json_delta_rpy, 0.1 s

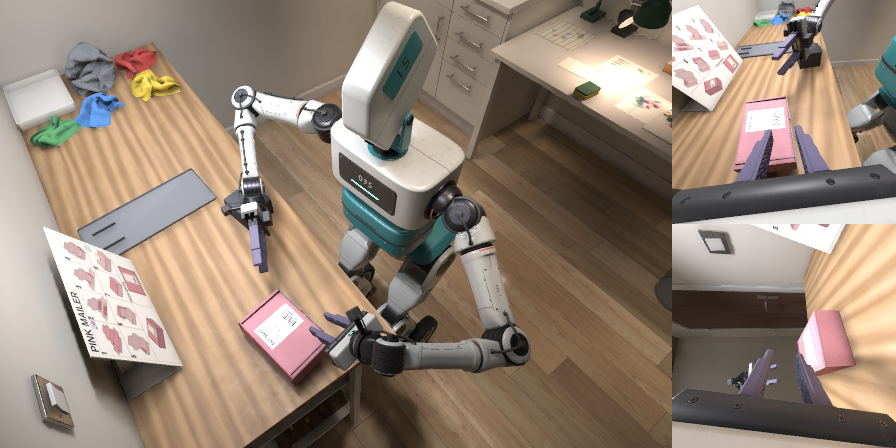R 452 -96 162, 54 83 -11, -18 -1 -98, 40. L 449 149 166, 4 -76 -64, -100 -5 0, 40. Base. Camera 688 494 1157, -39 -44 -81, -73 69 -3

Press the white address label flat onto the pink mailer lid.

{"done": true}
